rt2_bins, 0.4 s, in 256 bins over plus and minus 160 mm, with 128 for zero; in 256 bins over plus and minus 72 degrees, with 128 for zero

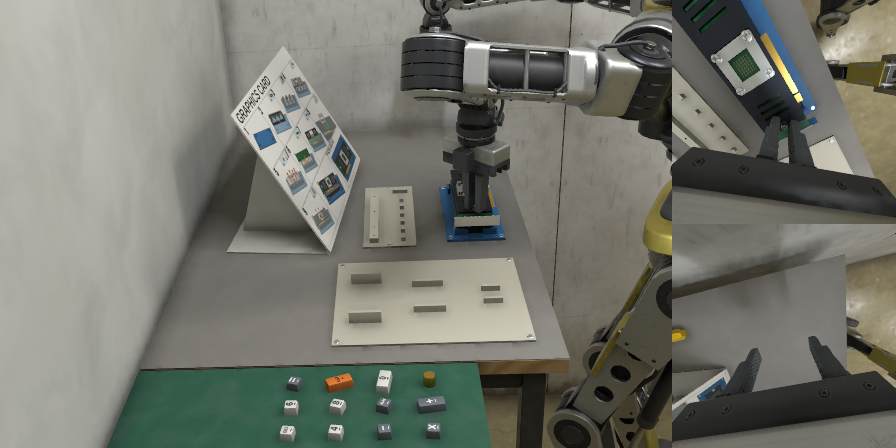R 560 -214 121, 0 0 -100, -88 -48 0, 67. L 315 155 64, 0 0 -100, -96 28 0, 13. Base. Camera -186 1391 722, 48 -75 -46, -86 -51 -7

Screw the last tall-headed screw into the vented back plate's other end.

0 128 128 128 128 128 128 101 128 128 128 127 128 212 225 128 128 128
